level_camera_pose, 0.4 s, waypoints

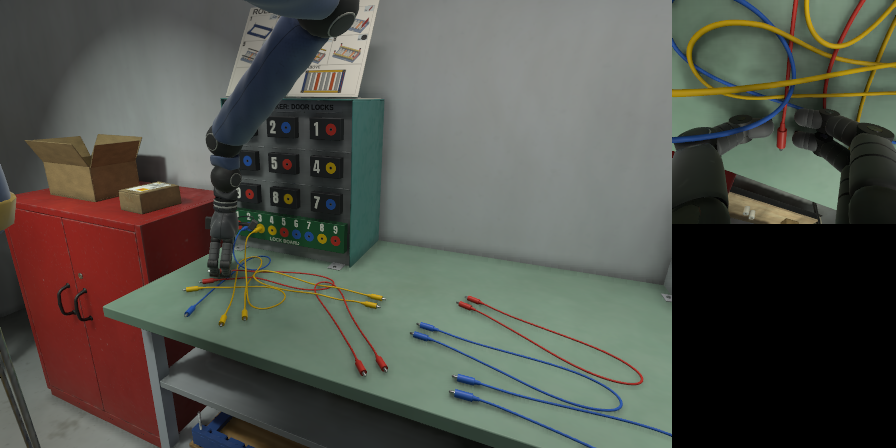R -306 458 977, -10 99 -1, 8 -1 -100, 22, tips 0 -23 158, 15 21 159, -15 21 159. Base. Camera 464, 0 31 95, 100 -1 0
R423615494490599499508499400022t500500500i500500500m500500500 B500500500

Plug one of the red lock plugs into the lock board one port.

R424615495490599499508500400015t500505499i500496500m500495499
